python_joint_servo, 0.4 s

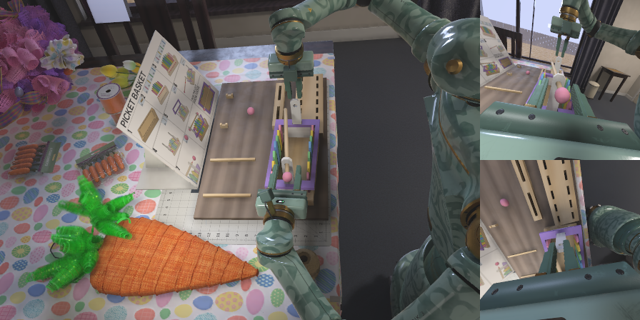R joints 122 59 -94 112 -119 121 -77, 486 -286 194, -1 -2 -100, -100 2 1, 15. L joints 66 34 -64 100 -50 44 -91, 497 -41 163, -7 -100 1, -100 7 1, 44. Torso joints 195. Base. Camera 390 654 1011, 20 -64 -74, -98 -11 -16
right.servo_j([2.134, 1.028, -1.642, 1.947, -2.082, 2.105, -1.344])
right.gripper.move(0.015)
left.servo_j([1.144, 0.591, -1.118, 1.743, -0.875, 0.769, -1.596])
left.gripper.move(0.044)
torso.move(0.195)
base.move(0.000, 0.000, 0.000)

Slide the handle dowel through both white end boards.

right.servo_j([2.126, 0.894, -1.612, 1.876, -2.054, 2.096, -1.338])
right.gripper.move(0.036)
left.servo_j([1.169, 0.538, -1.145, 1.725, -0.900, 0.717, -1.556])
